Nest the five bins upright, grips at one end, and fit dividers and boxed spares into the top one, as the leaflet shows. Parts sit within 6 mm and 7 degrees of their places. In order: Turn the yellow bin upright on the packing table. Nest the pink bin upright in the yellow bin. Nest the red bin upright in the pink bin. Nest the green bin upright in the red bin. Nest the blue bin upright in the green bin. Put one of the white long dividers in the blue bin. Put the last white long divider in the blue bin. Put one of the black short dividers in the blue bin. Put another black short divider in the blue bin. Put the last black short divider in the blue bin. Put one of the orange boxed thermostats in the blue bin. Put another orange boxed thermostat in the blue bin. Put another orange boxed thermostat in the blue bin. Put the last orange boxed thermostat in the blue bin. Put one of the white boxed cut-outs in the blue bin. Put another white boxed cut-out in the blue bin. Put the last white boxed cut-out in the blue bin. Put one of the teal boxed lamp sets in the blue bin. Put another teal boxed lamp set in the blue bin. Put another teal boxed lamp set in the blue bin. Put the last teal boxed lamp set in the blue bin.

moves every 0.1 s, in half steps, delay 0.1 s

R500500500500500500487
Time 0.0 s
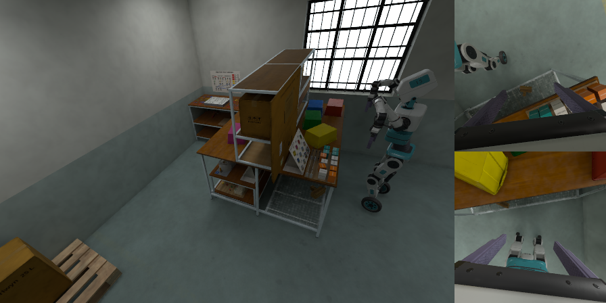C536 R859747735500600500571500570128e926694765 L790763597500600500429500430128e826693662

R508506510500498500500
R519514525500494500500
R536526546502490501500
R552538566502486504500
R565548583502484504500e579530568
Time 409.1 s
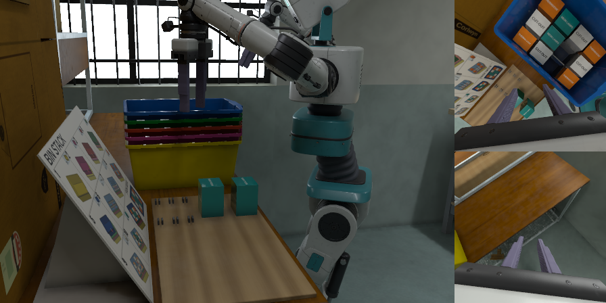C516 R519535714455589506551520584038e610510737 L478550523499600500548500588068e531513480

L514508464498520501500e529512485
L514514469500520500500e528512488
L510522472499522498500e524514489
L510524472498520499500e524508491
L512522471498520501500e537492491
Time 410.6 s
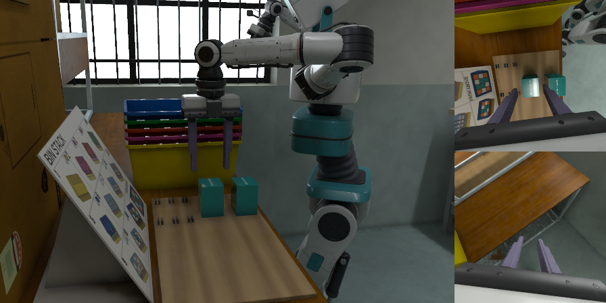C516 R519535714455589506551520584038e610510737 L491581493500600500597500523068e563508475

L501504496500504500500
hold
hold
L501516502
L501532502
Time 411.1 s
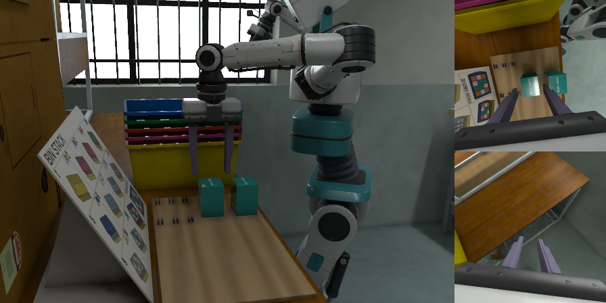C516 R519535714455589506551520584038e610510737 L491582492500600500598500520068e564508475

L500536500
L500532500
L500518500
L500504500500500500494
hold
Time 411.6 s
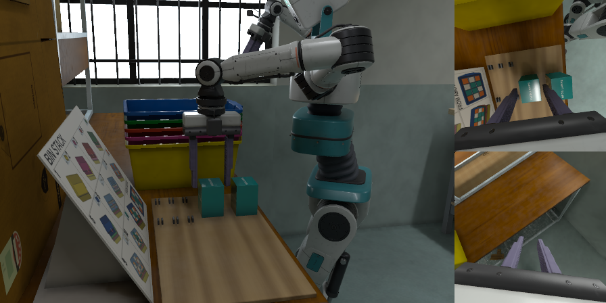C516 R519535714455589506551520584038e610510737 L491590492500600500598500520068e562509475

hold
L500500500500500500494
hold
L500500500500500500494
hold
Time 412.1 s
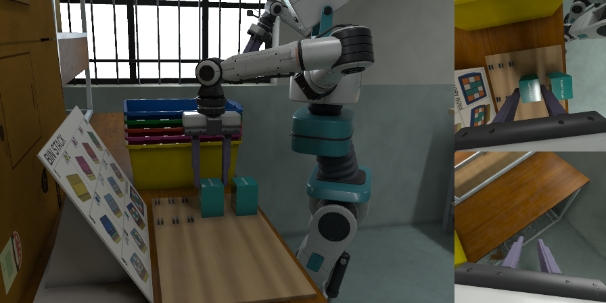C516 R519535714455589506551520584038e610510737 L491590492500600500598500520053e562509475

L500500500500500500494
hold
L500500500500500500494
L500496500
L500480500
L500460500
L500434500
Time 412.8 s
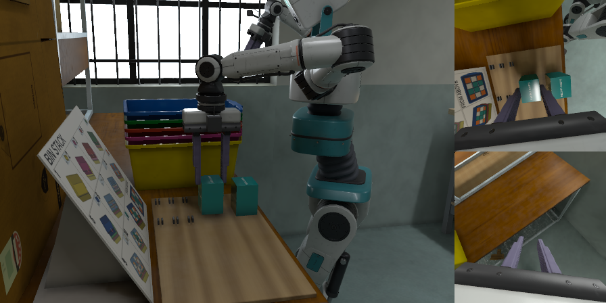C516 R519535714455589506551520584038e610510737 L491587492500600500598500520051e563508475

L499412502500502500500
L496404514499512498500e489502499
L492404528501524498500e470512497
L483406549503542497500e452498502
L478408565503556497500e441470513
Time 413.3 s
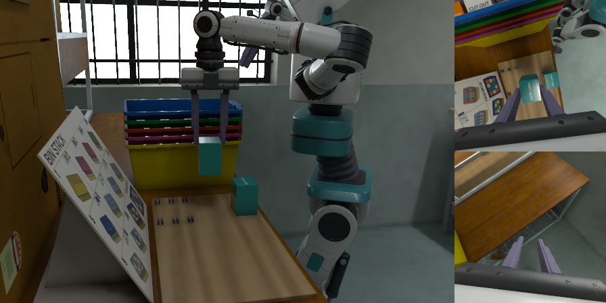C516 R519535714455589506551520584038e609510737 L489562497500600500600500507051e561508475

L476412574505562496500e446440529
L476414574505564496500e459414546
L474414581506566498500e461402560
L467418593506568498500e450416565
L461442608506568498500e436438567
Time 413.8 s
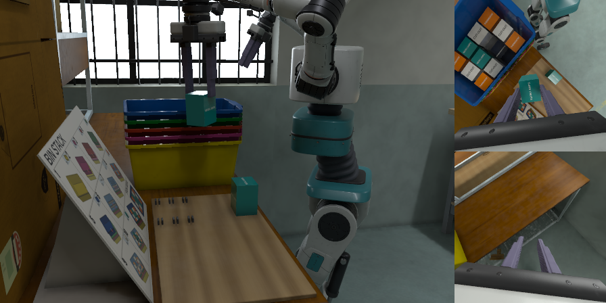C516 R519535714455589506551520584038e609510737 L483537517505600502586497448051e548490485

L457474621508564498500
L457494628506558498500
L457500628506556498500
L461508620506552498500
L469518605506546498500e433504555
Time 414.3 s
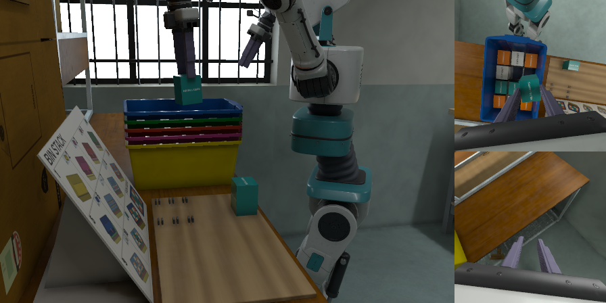C516 R519535714455589506551520584038e609510737 L471531551510600502543497410051e528476506

L489538574504532501500e450522521
L511564536504514501500
L521564515
L518548505502502499500
L511528503
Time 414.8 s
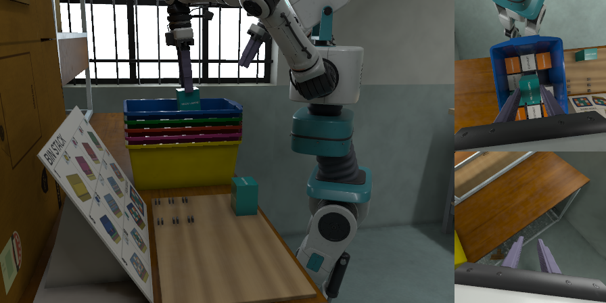C516 R519535714455589506551520584038e609510737 L472544565510599502524500403051e519479511

L504512501
hold
hold
hold
L500504500
L502510499
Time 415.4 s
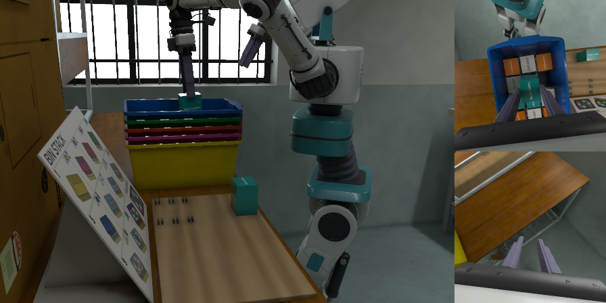C516 R519535714455589506551520584038e609510737 L473547565511599502524500403051e519480510

L504522499
L504532499
L502530499
L501522502
L498516501
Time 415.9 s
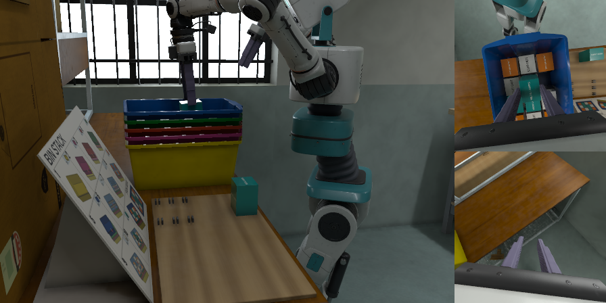C516 R519535714455589506551520584038e609510737 L474553565511599502524500403051e518482508

L496514499
L495512497
L498512499501500502500
L504518501498500507500
L509526502497500511500
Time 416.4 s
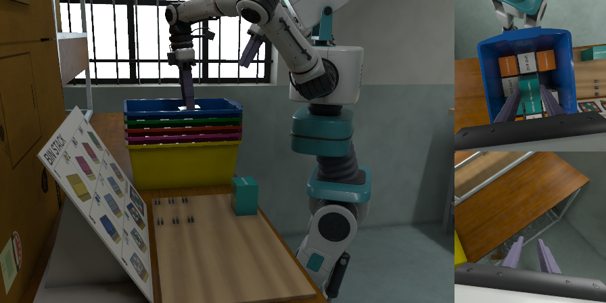C516 R519535714455589506551520584038e609510737 L473557564510599502524500403051e517483508

L509530503498500513500
L509532502499500511500
L504530501
L502522501501500502500
L500512500
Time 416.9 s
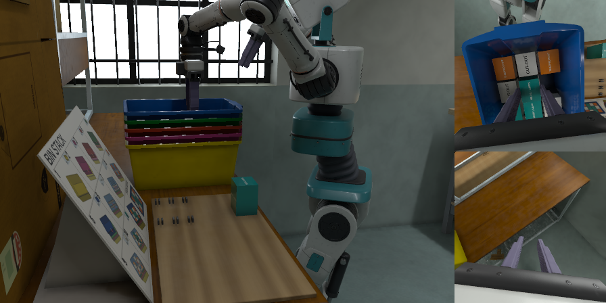C516 R519535714455589506551520584038e609510737 L475565565501600501524500403051e519484505

hold
hold
hold
L500500500498500501510
L502500499498500501505
hold
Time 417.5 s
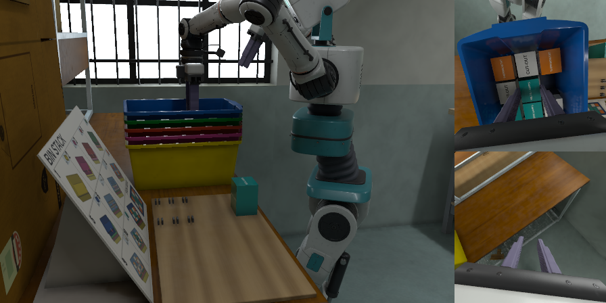C516 R519535714455589506551520584038e609510737 L475567565500600500524500403051e518484506

L500500500
hold
hold
hold
hold
L500490500
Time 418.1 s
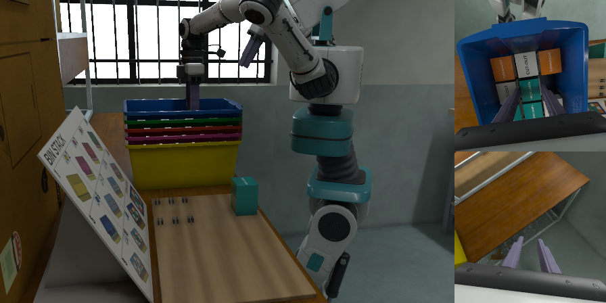C516 R519535714455589506551520584038e609510737 L475567565500600500524500403056e518484506

L498470501
L491446498
L482422495500498500500
L491426476500478500514
L516454447500446500500
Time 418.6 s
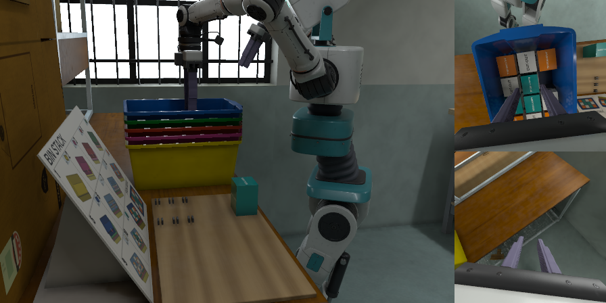C516 R519535714455589506551520584038e609510737 L473555564500600500524500403056e520481507

L535480423500422500500
L547492413499410498500
L551498414499408498500
L553502413498408499500e578524446
L553502411498406499500e582522455
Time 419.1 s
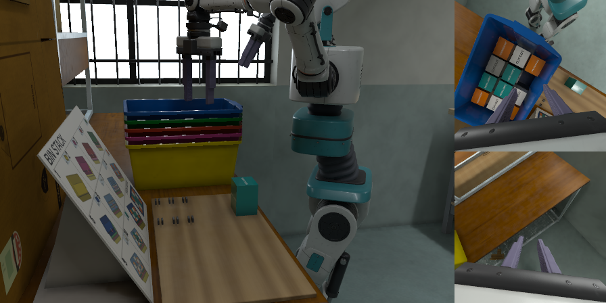C516 R519535714455589506551520584038e610510737 L482548545500600501582500443070e537484492

L553500411498406499500e587520464
L551504412498406499500e592510479
L550512416498406499500e594498495
L546528422498406499500
L540548430498406499500e571508500
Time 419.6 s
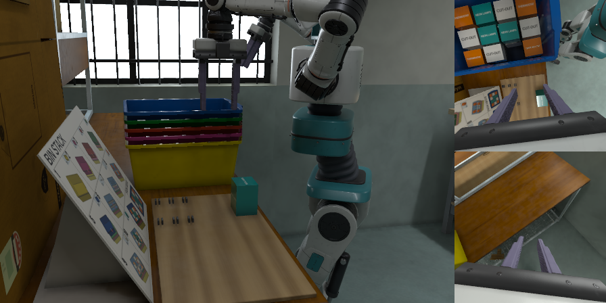C516 R519535714455589506551520584038e610510737 L496550521500600501595500530070e562489484

L536564437498406499500e555526490
L533576444498408499500e547532490
L531578449498410499500e540526494
L528574454498414501500e536528494
L523564460498426501500e529516498
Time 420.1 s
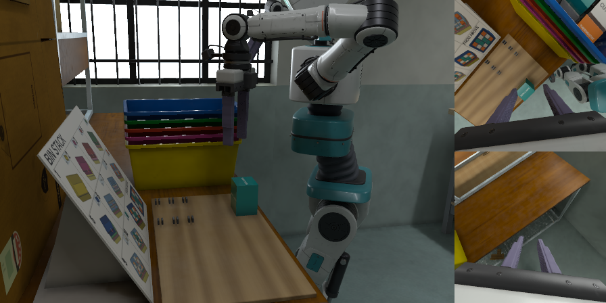C516 R519535714455589506551520584038e609510737 L506568504500600500536500593070e578495482

L519552467498440501500e521500506
L515538475498454501500
L511526482500470500500
L505516490500482500500
hold
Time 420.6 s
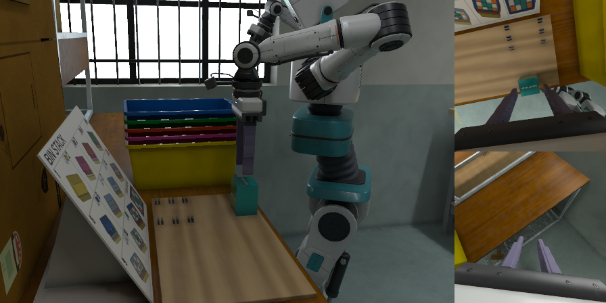C516 R519535714455589506551520584038e610510737 L511581496500600500484500599070e583497483

hold
L500498500
hold
L500510500
L500526500
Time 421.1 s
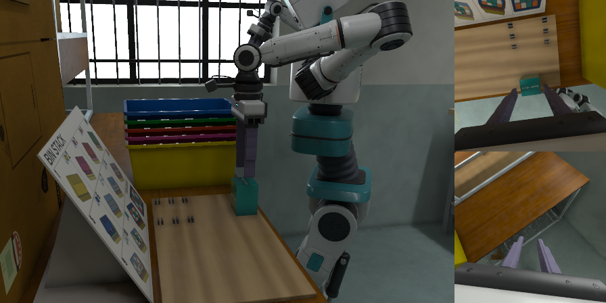C516 R519535714455589506551520584038e610510737 L511582495500600500480500598070e583496483

L502534499
L502534499
L500524500
L500510500
L500502500500500500494
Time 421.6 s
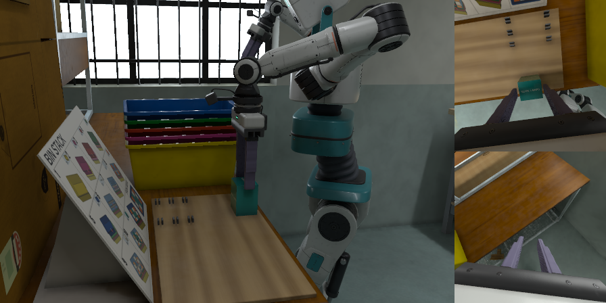C516 R519535714455589506551520584038e610510737 L512589495500600500480500598070e581497482

hold
hold
hold
L500500500500500500494
hold
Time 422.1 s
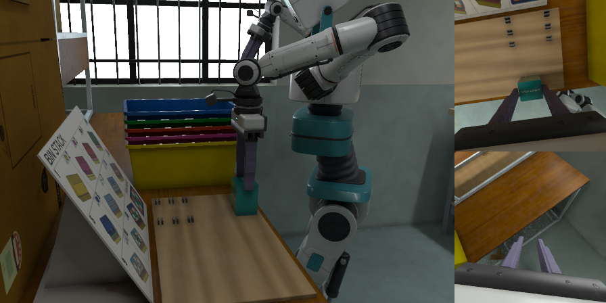C516 R519535714455589506551520584038e610510737 L512590495500600500480500598064e581497482

L500500500500500500494
hold
L500490500500500500494
L500470500
L500444500e514500506
L498416501e517524495
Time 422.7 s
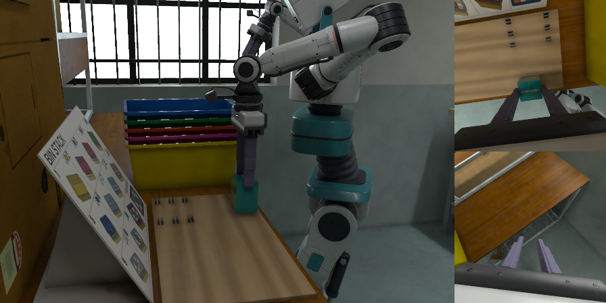C516 R519535714455589506551520584038e610510737 L512587495500600500480500598059e582497483

L494404508501508498500e503542480
L483404522501522498500e475528478
L469408543503542497500e445498485
L452408564505564496500e412486486
L446412572505572496500e401474496
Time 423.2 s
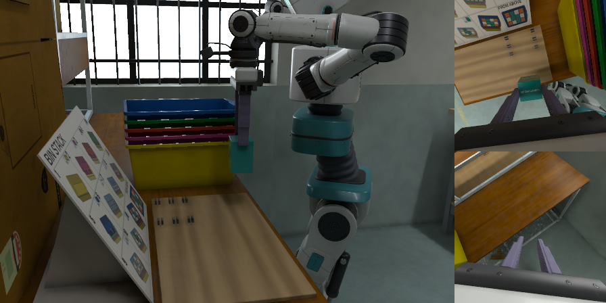C516 R519535714455589506551520584038e610510737 L508561500501600501498499600059e579501479

L448420570505570496500e399474505
L449426567505568496500e398480509
L449430565505566496500e412458528
L445436568506564498500e435426555
L439448581506564498500e433424568
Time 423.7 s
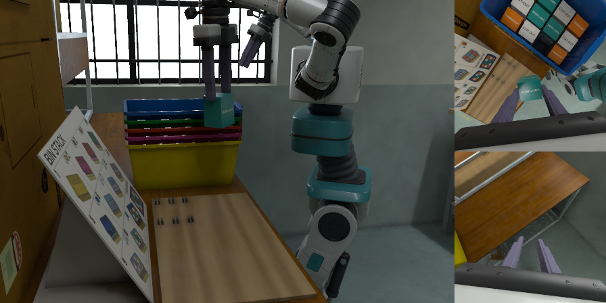C516 R519535714455589506551520584038e609510737 L493539519506600502560495580059e552493482

L425470598506566498500e413440574
L420496603506562498500e407462574
L429512596506556498500e413482566
L457532573506540500500
L496562541504520501500
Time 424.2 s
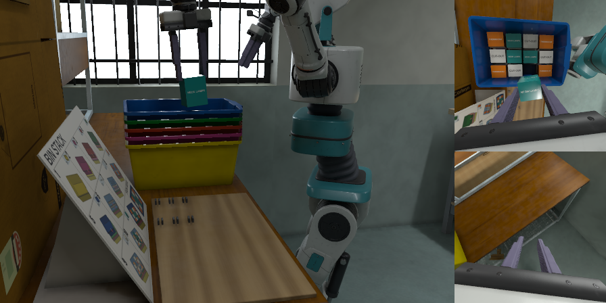C516 R518535714455589506551520584038e609510737 L475532544511599501594490533059e530478503

L518570518502508501500
L521554506
L513532502
L505514503
hold
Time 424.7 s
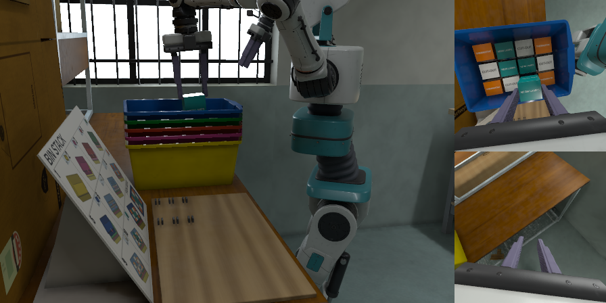C516 R519535714455589506551520584038e610510737 L477546550510599502597490523059e528481500

L500500500
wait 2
L498504499502500499500
L498514499
L502528499
L504532499
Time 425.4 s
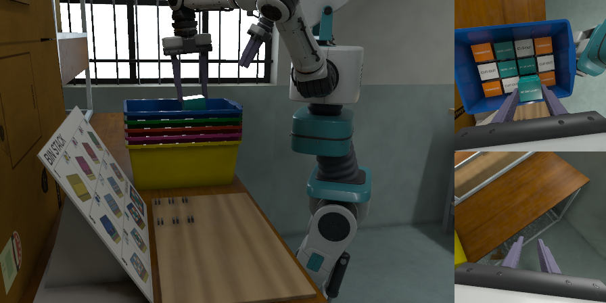C516 R519535714455589506551520584038e610510737 L477548550511599503597489523059e527482500

L502526499
L500520500
L496514499
L495512497
L496512499501500502500
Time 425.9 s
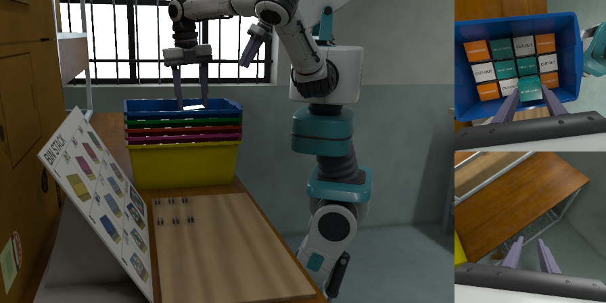C516 R519535714455589506551520584038e610510737 L477555550511599503597489523059e526484499

L501516502499500504500
L507522504498500509500
L511530503498500513500
L509534503497500511500
L505532503498500507500
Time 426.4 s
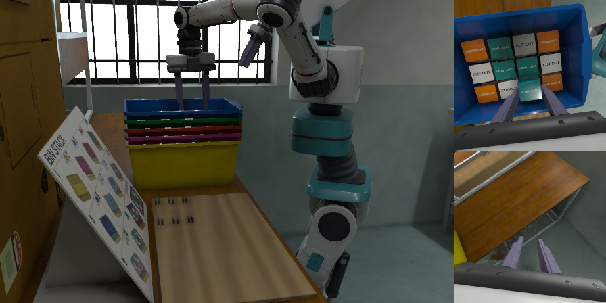C516 R519535714455589506551520584038e610510737 L478561550504600501597496523059e528486496

L502526501
L502518501501500502500
hold
L500500500
hold
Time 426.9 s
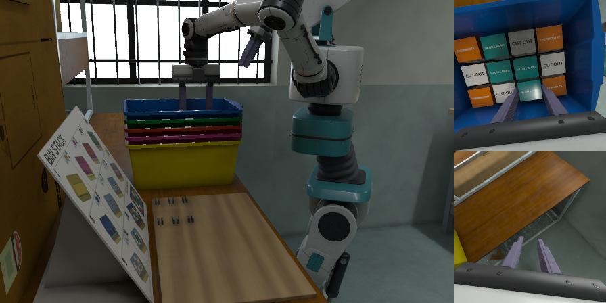C516 R519535714455589506551520584038e610510737 L479567550500600500597500523059e528487495

hold
L500500500500500500510
L500500500500500500505
hold
hold
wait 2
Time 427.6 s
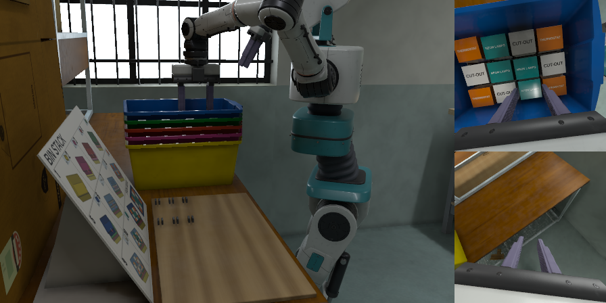C516 R519535714455589506551520584038e610510737 L478567550500600501597500523064e528487495

L500490500
L500474500
L493452498
L482430495
L484416494500500500531
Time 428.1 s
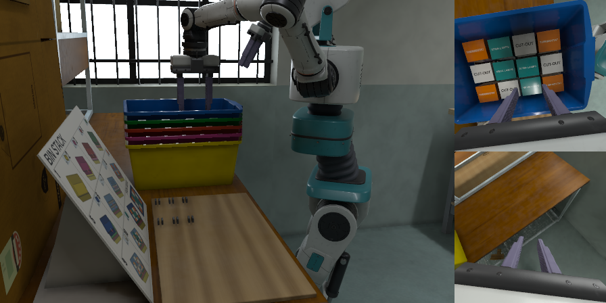C516 R519535714455589506551520584038e610510737 L477559550500600501597500523064e529485495

L494412495
L525428493
L566460489
L592482485
L598488485
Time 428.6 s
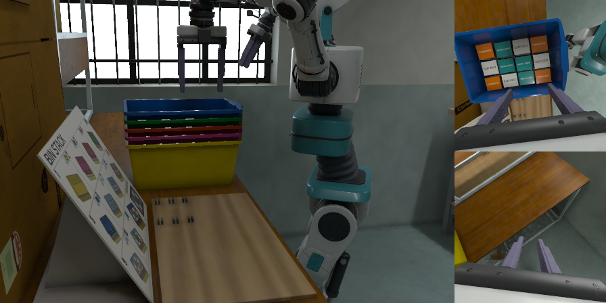C516 R519535714455589506551520584038e610510737 L485541548500600501597500523095e536482495

L596490486
L588490488
L572492491
L552496493
L532498495
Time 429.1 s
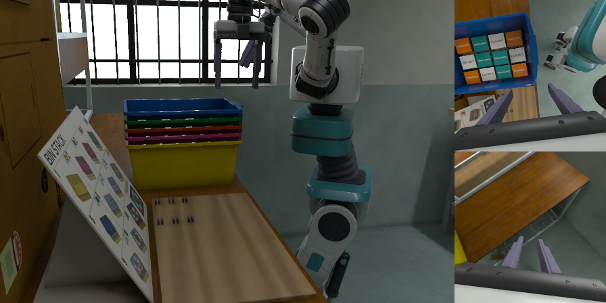C516 R519535714455589506551520584038e610510737 L508538544499600501597501523095e549490485

hold
hold
hold
hold
hold
